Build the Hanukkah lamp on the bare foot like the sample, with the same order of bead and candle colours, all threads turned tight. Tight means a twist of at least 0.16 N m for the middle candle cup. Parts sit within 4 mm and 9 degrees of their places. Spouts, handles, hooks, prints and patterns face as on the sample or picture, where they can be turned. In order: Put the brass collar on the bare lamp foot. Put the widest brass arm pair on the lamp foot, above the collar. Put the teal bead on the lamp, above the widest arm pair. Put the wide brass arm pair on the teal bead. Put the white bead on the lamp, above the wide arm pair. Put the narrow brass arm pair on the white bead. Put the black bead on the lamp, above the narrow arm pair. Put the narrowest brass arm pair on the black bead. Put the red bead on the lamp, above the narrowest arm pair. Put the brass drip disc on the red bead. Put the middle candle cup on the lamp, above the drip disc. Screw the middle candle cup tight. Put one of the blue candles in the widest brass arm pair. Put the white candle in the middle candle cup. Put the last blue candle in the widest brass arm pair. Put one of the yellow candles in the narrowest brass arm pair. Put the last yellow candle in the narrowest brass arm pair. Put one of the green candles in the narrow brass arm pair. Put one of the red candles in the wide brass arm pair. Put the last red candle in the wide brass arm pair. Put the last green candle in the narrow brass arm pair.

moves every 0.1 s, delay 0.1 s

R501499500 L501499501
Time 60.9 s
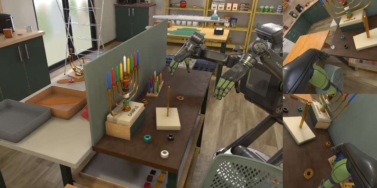C527 R556629591500600499407499463096t515488623i521606624m504606625r487607622l472604602e592620666 L592614487500600500593500536096t515512623i521394624m504394625r487393622l472396602e672608470

R501497500 L501498500
R501494500e500495500 L501494500e500495500
R501488501e500489500 L501488500e500489500
R501483501e500484500 L501483501e500484500
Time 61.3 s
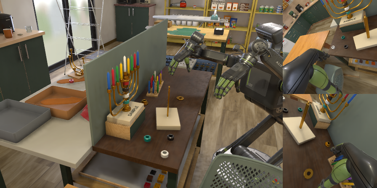C527 R556627591500600499407500463096t515488623i521606624m504606625r487607622l472604602e592617665 L592611487500600500593500536096t515512623i521394624m504394625r487393622l472396602e672606470

R501479501e500481500 L501479501e499481500
R501475500e500478499 L501475501e499478501
R501475500e500478498 L501474500e499478501
R501476500e500478499 L501475500e499478501
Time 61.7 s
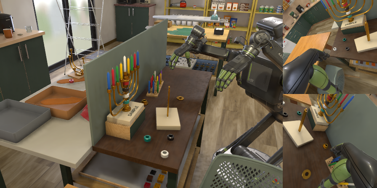C527 R556617591500600499407499463096t515488623i521606624m504606625r487607622l472604602e592608665 L592602487500600500593500536096t515512623i521394624m504394625r487393622l472396602e671596471

R501477501e500479500 L501477501e500479500
R501478501e500479500 L501478501e500479500
R501478501e500480500 L501478501e500480500
R501480500e500480500 L501479500e500481500
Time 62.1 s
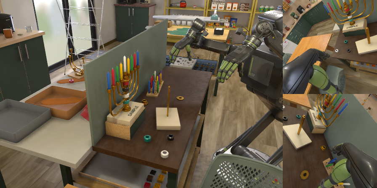C527 R556608591500600499407499463096t515488623i521606624m504606625r487607622l472604602e592599665 L592592487500600500593500536096t515512623i521394624m504394625r487393622l472396602e671587471

R501479500e500480499 L501479500e500480500
R501479500e500481499 L501479500e500480500
R501479501e500481500 L502480501e500481500
R501481501e500482500 L502481501e499482500
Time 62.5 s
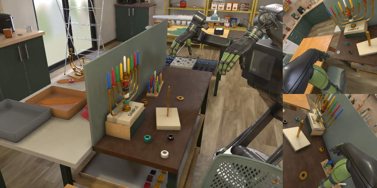C527 R556600591500600499407499463096t515488623i521606624m504606625r487607622l472604602e592592665 L592585487500600500593500536096t515512623i521394624m504394625r487393622l472396602e671580471

R501481501e500482500 L501481501e499482500
R501480500e500481499 L501479500e499481500
R501479500e500480499 L501479500e499480500
R501479500e500480500 L501479501e499480500
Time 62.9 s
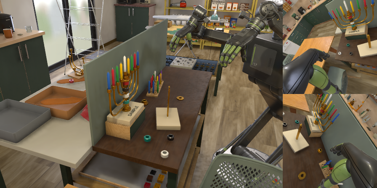C527 R556592591500600499407499463096t515488623i521606624m504606625r487607622l472604602e592584665 L592576487500600500593500536096t515512623i521394624m504394625r487393622l472396602e671572471

R502478501e500480500 L501479501e499479500
R502478501e500480500 L501478501e499479500
R501477501e500479499 L501477501e499479500
R501478501e500479499 L502477501e499479500
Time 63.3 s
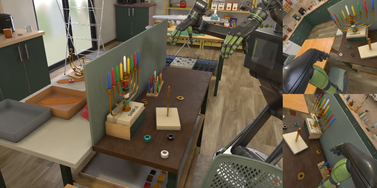C527 R556583591500600499407499463096t515488623i521606624m504606625r487607622l472604602e592575665 L592567487500600500593500536096t515512623i521394624m504394625r487393622l472396602e671563471

R501481500e500480500 L502480500e500480499
R501485500e500483501 L501485500e501483498
R501491501e500490501 L501492500e500490499
hold
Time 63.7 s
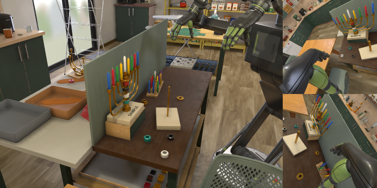C527 R556575591500600499407499463096t515488623i521606624m504606625r487607622l472604602e592565666 L591560487500600500593500536096t515512623i521394624m504394625r487393622l472396602e672554470

R502498501 L502499501
hold
L501497501
hold
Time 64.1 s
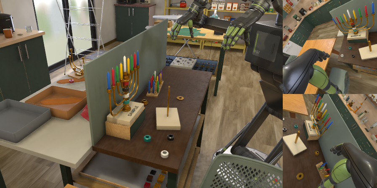C527 R556575591500600499407500463096t515488623i521606624m504606625r487607622l472604602e592566666 L592560487500600500593500536096t515512623i521394624m504394625r487393622l472396602e672554470

hold
Ri499500500m500491500r500498500
Ri497500500m500470494r500475500l501490505
Ri495500500m501448474r501445484l504460505
Ri495500500m502451454r502442458l507438483
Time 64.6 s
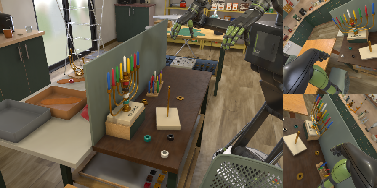C527 R556575591500600499407500463096t515488623i520606624m504593624r487598622l472602604e592565666 L591560487500600500593500536096t515512623i521394624m504394625r487393622l472396602e672554470

Rm502472459r502465448l506450456
Rm501492477r501489468l503478457
R501499500l500499478
Rm500500498r501500498l500501494
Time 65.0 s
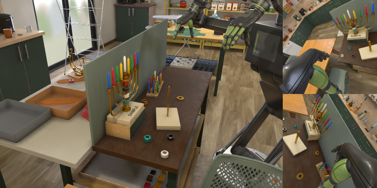C527 R556575591500600499407499463072t515488623i515605624m506544576r490540571l479538565e592565666 L592560487500600500593500536096t515512623i521394624m504394625r487393622l472396602e672554470

Rr501500498l501500498
Rr500500498l501500498
Rr500500498
Rr500500498l500500499
Rr500500498l500500499
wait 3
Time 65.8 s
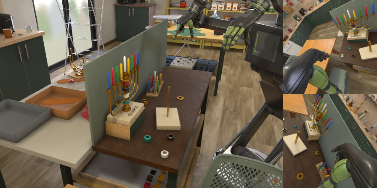C527 R556575591500600499407499463072t515488623i515605624m506544575r490540567l479539560e592565666 L592560487500600500593500536096t515512623i521394624m504394625r487393622l472396602e672554470

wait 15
R494510499499502500500t500511502i500483502
R486522497497504500500
R479533496494507500500t500513501i500486501 L501499501
R474541495492510500500t500510500i500490500
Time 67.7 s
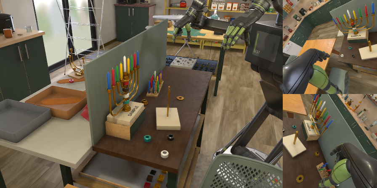C527 R552581590500600496406499467054t515498625i515590626m506544575r490540567l479539560e591568666 L592560487500600500593500536096t515512623i521394624m504394625r487393622l472396602e672554470

R472545494491511501500t500509499i500490499
R472544494490512501500t500509499i500497499
R473544494490512501500t500509500i500496500
R473545493490513501500t500509500i501488499m500500498r500501498l500501498
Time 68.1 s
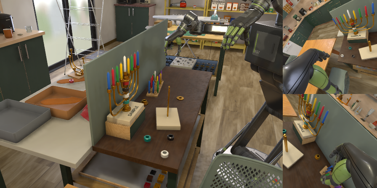C527 R539601587498598483401495484037t515510624i515581625m506544575r490540567l479539560e591579667 L591560487500600500593500536096t515512623i521394624m504394625r487393622l472396602e672554470

R472545493490513500500t500503500i500497500m500500499r500501499l500500499
R472544493490512500500t500508499i500493499l500500499
R472545493490513501500t500499500i500505501m500500501l500500501
R473545493490513501500
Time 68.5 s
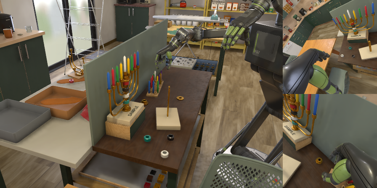C527 R526621583494595469400495503025t515519624i515573625m506544574r490540566l479539559e591589664 L592560487500600500593500536096t515512623i521394624m504394625r487393622l472396602e672554470

R473544494490513501500t500497500
R473544493490512501500
R473545492490512501500
R473545493490513501500
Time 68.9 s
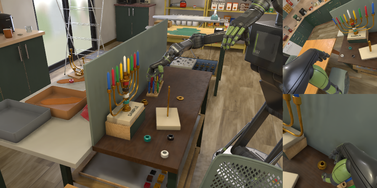C527 R513640579487590457403496522030t515516624i516578626m506544574r490541566l479539560e591600657 L592560487500600500593500536096t515512623i521394624m504394625r487393622l472396602e672554470

R474544493491512501500
R477544494492511501500
R486536496494507501500
R494527499497504500500
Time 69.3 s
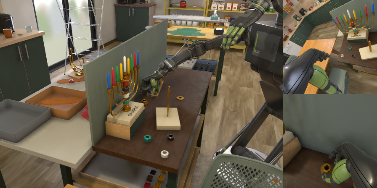C527 R502662576479583449408500538030t515516624i516578626m506544574r490541566l479539560e593610642 L591560487500600500593500536096t515512623i521394624m504394625r487393622l472396602e672554470

R499512500
hold
hold
hold
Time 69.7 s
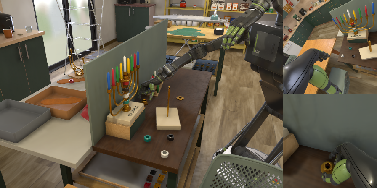C527 R501665576478583449408500540030t515516624i516578626m506544574r490541566l479539560e593611640 L592560487500600500593500536096t515512623i521394624m504394625r487393622l472396602e672554470

hold
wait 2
R501497501
hold
hold
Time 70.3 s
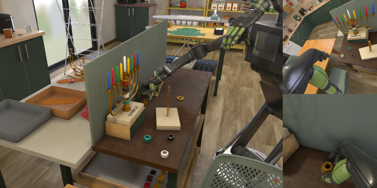C527 R501665576478583449408500540030t515516624i516578626m506544574r490541566l479539560e593611640 L592560487500600500593500536096t515512623i521394624m504394625r487393622l472396602e672554470

R502499501
hold
R501501501t500513501i500488500
R500505501
R500509501t500512500i500486500
R501509501i500493499
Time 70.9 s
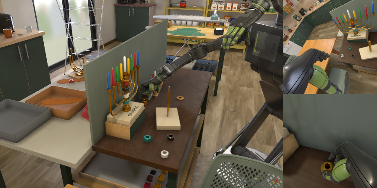C527 R501666576478583449408500540017t515525625i516569626m506544574r490541566l479539560e593612639 L592560487500600500593500536096t515512623i521394624m504394625r487393622l472396602e672554470

R502507501t500504499
Rt500510497i501491497m500500498r500500499l500500498
Rt498511497i501490497m500500497r500500497
Rt498512497i501488497m500500497l501500497
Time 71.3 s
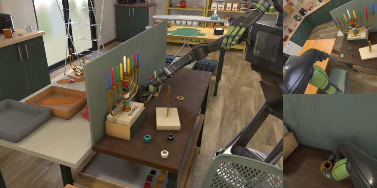C527 R501668576478583448408500540013t517527625i515566626m506544574r490541566l479539559e594612638 L592559487500600500593500536096t515512623i521394624m504394625r487393622l472396602e672554470

Rt498513497i502487497m500500497r500500497
Rt498514496i502486496m500500497r500500497l501500498
hold
R502498500t498516495i502484495m500500497r500501498l500501498
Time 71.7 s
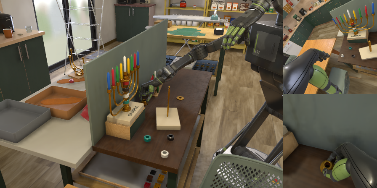C527 R501668576478583448408500540013t517527625i516566626m506544570r490540562l479539556e594612638 L592560487500600500593500536096t515512623i521394624m504394625r487393622l472396602e672554470

R504488498501499500500t498517495i502483495m500500497r500501498
R508475493500496500500t499518495i502481494m500500497l500501498
R514463486500493500500t500514496i502485495m500500497r499501498l500501498
R520458481500490500500t503511497i501491497r499501498l500501498
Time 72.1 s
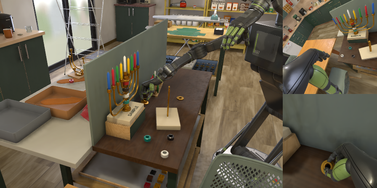C527 R503662574480583448407500537007t513531624i516561624m506544566r490541559l479540554e592609642 L591560487500600500593500536096t515512623i521394624m504394625r487393622l472396602e672554470

R522457478500489500500t505510498i501494499m500501498r500501498l500501498
R522459477500489500500t505512497i501492498r500501498
R522460476499488500500t503514496i501490497
R522461476499488499500t502516495i502486495
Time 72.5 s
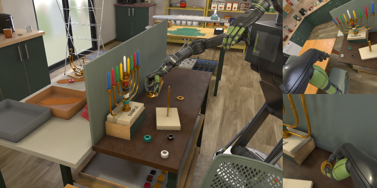C527 R511646565487583446403500523008t515531624i516562625m506545563r490542557l478542552e591605645 L592560487500600500593500536096t515512623i521394624m504394625r487393622l472396602e672554470

R521461477500489499500t502518494i503484494e496488494
R522460476500489500500t503520493i503483494
R522461476500489500500
R522462474499489500500t504522493i502482494
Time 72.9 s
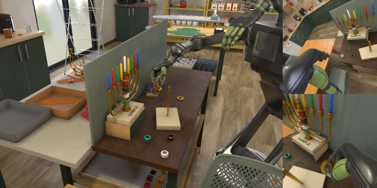C527 R520630554497583444400500506007t514531624i516561624m506545563r490543556l478542551e589599644 L592560487500600500593500536096t515512623i521394624m504394625r487393622l472396602e672554470

R521464473499489500500t504522492
R518473475500491499500
R512484478500494500500t504520493i503485494
R507493485t504517494i502487495
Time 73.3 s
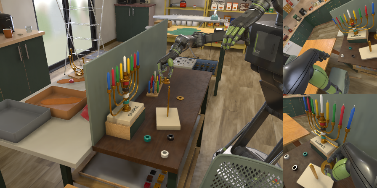C527 R530615541506583444401501490007t514531624i516561625m506545563r490543556l478542551e587592637 L592560487500600500593500536096t515512623i521394624m504394625r487393622l472396602e672554470

Rt504516495i502488496
hold
Rt503519494i502487496
hold
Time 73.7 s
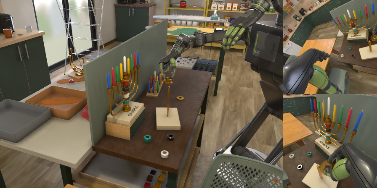C527 R531614538507583445401500489007t515531624i516561625m506545563r490543556l478542551e587591636 L592560487500600500593500536096t515512623i521394624m504394625r487393622l472396602e672554470

R501499501t503518494
Rt503516495
R501500501t503515495i502488496
Rt503514495
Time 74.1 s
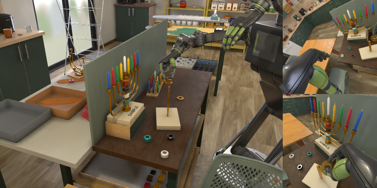C527 R531614539507583444401500489007t515531624i515561625m506545563r490543556l478542551e587592636 L592560487500600500593500536096t515512623i521394624m504394625r487393622l472396602e672554470

Rt503514496i502489497
Rt503515495i502488496
Rt503517494i502486495
R501498500499500499500
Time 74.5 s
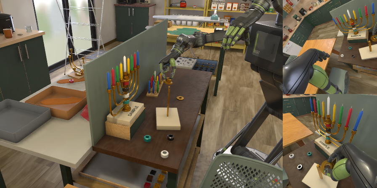C527 R531615539507583444401500489007t515531624i516561625m506545563r490543556l478542551e587592636 L592560487500600500593500536096t515512623i521394624m504394625r487393622l472396602e672554470

R501497497497500497500
R500497492494500494500t503519494i502485495
R499497487490500490500t503520493
R499497484488500488500
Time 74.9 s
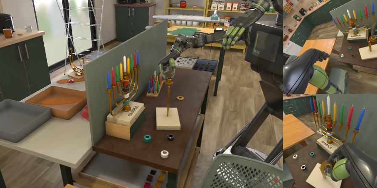C527 R530614535514577437401508488007t514531624i515561625m506545563r490543556l478542551e588593633 L592560487500600500593500536096t515512623i521394624m504394625r487393622l472396602e672554470

R500500486489500490500
R500504490492500493500t504519494
R501507496495500496500t504518494
R501508500
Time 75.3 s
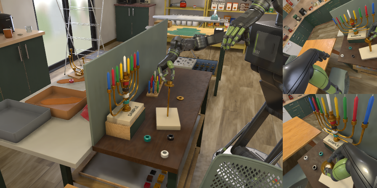C527 R530615529522567429403518487007t514531624i515561625m506545563r490543556l478542551e589594629 L592560487500600500593500536096t515512623i521394624m504394625r487393622l472396602e672554470

R501510502i502486495
R501511502t503517495i502487496
R502514501
R501519501t503518494
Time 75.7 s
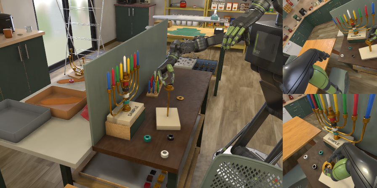C527 R530621529522566428403518487007t515531624i515561625m506545563r490543556l478542551e589598629 L592560487500600500593500536096t515512623i521394624m504394625r487393622l472396602e672554470

R501529501t503516495
R501538501t503515495i502488496
R502543501i502489496
R502543501t502513496i502488496
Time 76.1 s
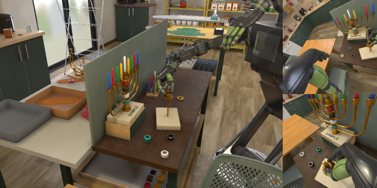C527 R530637529522566428403518486007t514531624i516562625m506545563r490543556l478542551e592605628 L592560487500600500593500536096t515512623i521394624m504394625r487393622l472396602e672554470

R502543501i502487496
R502542501t502517495i502484495
R502536502i503483494
R501526502t503517494
